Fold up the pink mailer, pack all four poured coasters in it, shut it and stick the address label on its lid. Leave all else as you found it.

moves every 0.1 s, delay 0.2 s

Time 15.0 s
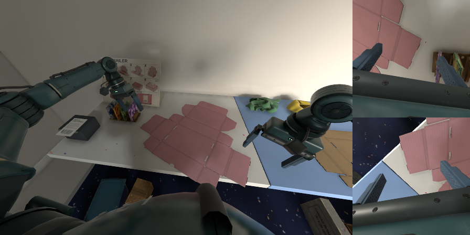C542 R573588302489599507418486555110e631535244 L447594368531594484416535541110e397547308 E513542

L518489515506506509500e523482513
L514490512505505507500e519484510
L510492508504503505500e512488505
L505495505503501503500e507492503
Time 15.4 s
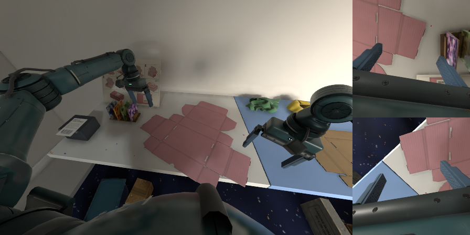C542 R573588302489599507418486555110e631535244 L457590375516598490417519552110e410539316 E513542

L502498502
hold
hold
hold
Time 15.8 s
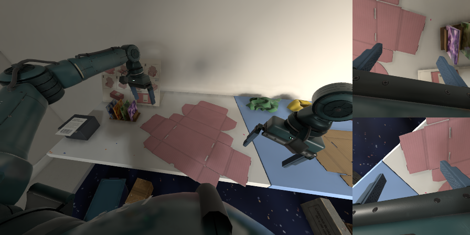C542 R573587302488599508418486555110e631535244 L459587377512599492417514554110e413534318 E513542

hold
R495510510500500500460 L510510500500500501460
R490520521500500500460 L521521499500500501460
R486530531500500499460 L531533499500500501460
R484536534500500499460 L535539499501500501460
R485543530500500499460 L530545499501500500460
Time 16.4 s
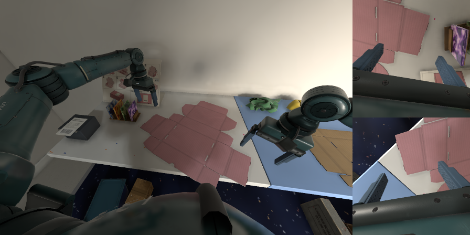C542 R571591306488599507418486555098e630536249 L463591377511599492417513554101e416536319 E513542

R489547522500500500464e485515525 L522548499500499500461
R494544512 L511544500500499500500
R499536504 L504536500e507514500
R501528500 L500528500
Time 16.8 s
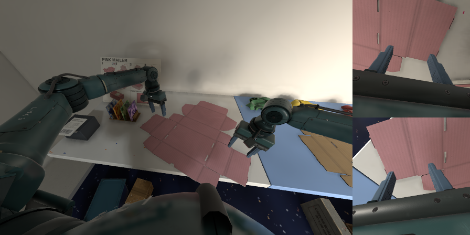C542 R565609318490599506417488555062e623542262 L475610376510599493417512554065e425545322 E513542

R500521500 L500521500
R500512500 L500512500
hold
hold
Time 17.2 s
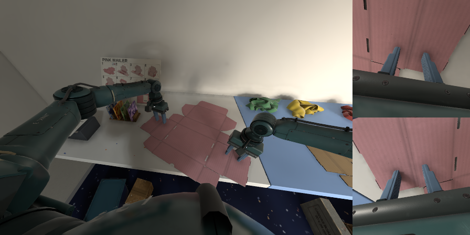C542 R565621319490599507417488555044e621548264 L476623376510599493417512554044e428551322 E513542

R501504502500499500500 L499503499
R502502505500498500500 L498503498499498500500
R503502509501496501500 L495503496499496500500
R504502512501495501500 L493503494499494500500
